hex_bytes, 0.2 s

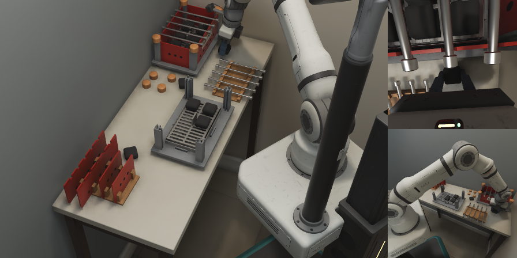R 115 1249 1558, -13 99 6, 38 0 93, 39. Base. Camera 1271, 0 73 68, 100 0 0

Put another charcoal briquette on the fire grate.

8087A4674800800800A9E800800800
